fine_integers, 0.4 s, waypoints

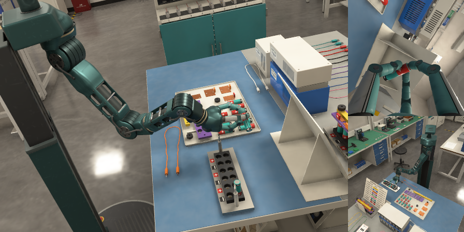R 565 -346 172, 96 -18 -23, 22 -8 97, 18, tips 0 -19 152, 13 8 151, -16 9 151. Base. Camera 38 -1156 880, 26 78 -57, 89 -42 -18
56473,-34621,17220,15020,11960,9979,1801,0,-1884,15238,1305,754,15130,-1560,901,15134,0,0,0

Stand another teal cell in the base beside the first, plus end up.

52134,-40311,18957,16478,6254,11253,307,-100,-684,14638,705,354,14830,-460,-300,14334,-1,0,0
